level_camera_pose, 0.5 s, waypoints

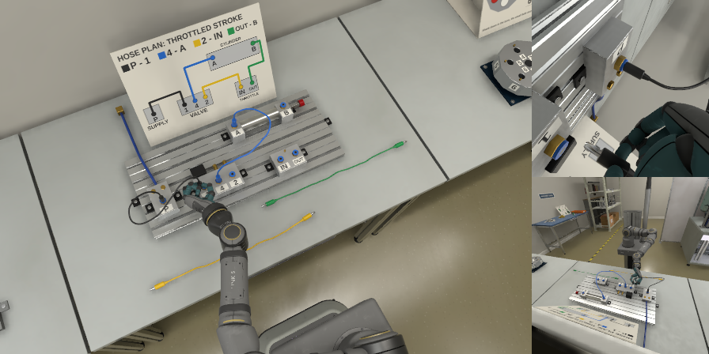R -128 1092 431, 4 36 93, -100 0 5, 2, tips 15 28 90, 16 47 91, 6 38 52. Camera 2048, 4 92 38, 100 -4 0
R468773358504536593400500505002t500500500i500500500m500500500

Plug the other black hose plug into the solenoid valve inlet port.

R470774361505527596400500505000t502514492i503486490
